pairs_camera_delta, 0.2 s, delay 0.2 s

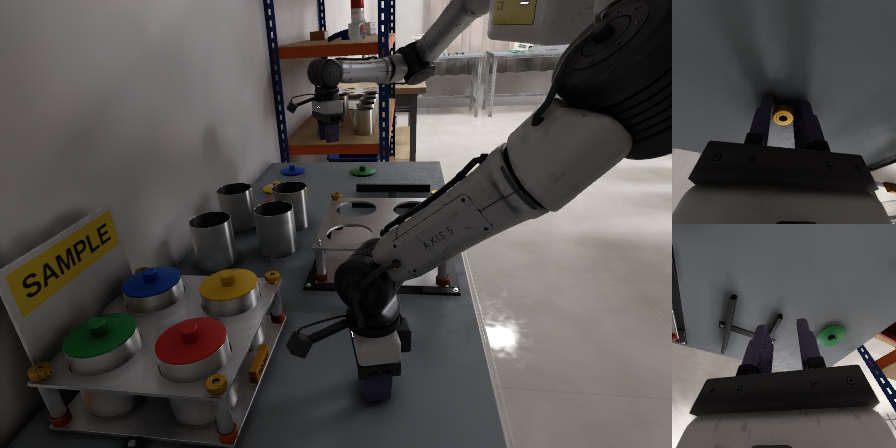R -20 -251 1232, 6 90 42, -47 -35 81, 32. L 53 219 603, 5 91 42, -11 -41 90, 29. Base. Camera 471, -5 -90 -42

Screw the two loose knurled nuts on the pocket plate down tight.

R: position x=+2 y=+2 z=-2 rotation rx=-0.1 ry=-1.8 rz=-0.8 grip=+4 | L: position x=+0 y=-4 z=-2 grip=-15 | base forward=+0 left=+0 turn_left=+0.0
